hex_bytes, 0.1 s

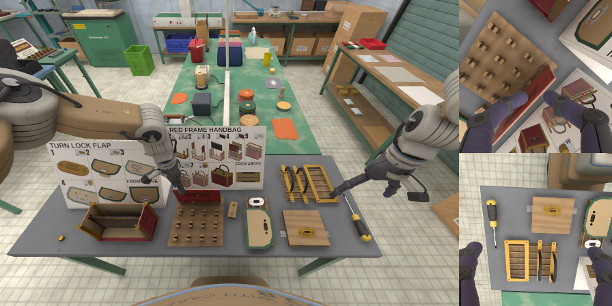R 361 432 237, 0 100 0, -100 0 0, 126, tips 0 -74 146, 0 74 147. L -192 565 335, 0 100 0, -67 0 74, 18, tips 0 18 146, 0 -17 147. Base. Head 0 48. Camera 734, 0 74 67, 100 0 0

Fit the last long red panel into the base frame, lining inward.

8008008008008008000008008008008008008007B47E98047FE8008D8DA8800800800800800800800800800800800
